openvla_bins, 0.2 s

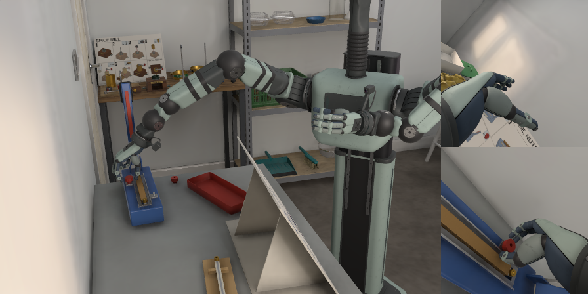R -293 97 1594, 4 93 37, -98 11 -18, 31, tips 14 16 104, 20 60 105, 5 60 105, -9 34 52. L 240 -82 1250, -97 -20 12, 17 -28 94, 81, tips 13 10 103, 18 -89 104, 3 -89 105, -11 -90 102. Base. Camera 755, -4 -93 -37

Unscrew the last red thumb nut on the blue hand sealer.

128 128 128 130 182 151 100 128 129 128 128 129 128 129 128 128 128 128 128 128 128 128 128 128 128 255 128 128 128 128 128 128 128 128 128 128 128 128 128 128 128
